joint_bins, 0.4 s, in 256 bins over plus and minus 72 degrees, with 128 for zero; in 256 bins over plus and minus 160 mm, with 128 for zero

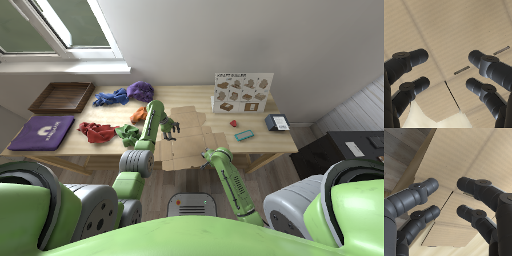R joints -19 -46 42 100 26 -90 5, 366 -104 864, 34 10 -94, 71 63 32, 19, tips 18 -18 147, 18 18 147, -18 18 146, -18 -18 147. L joints -1 -3 65 26 54 -114 20, 515 115 886, -11 -28 -95, -94 34 1, 43, tips 19 30 146, 18 -30 146, -18 -30 147, -18 30 146. Torso joints 805. Base. Head 0 58. Camera 102 0 1637, 53 0 -85, -1 -100 0

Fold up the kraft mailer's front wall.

97 118 113 134 88 172 191 39 128 128 128 128 128 128 128 128 128 128 128 128 130 116 126 133 131 158 147 88 128 128 128 128 128 128 128 128 128 128 128 128 128 128 128 128 128 128
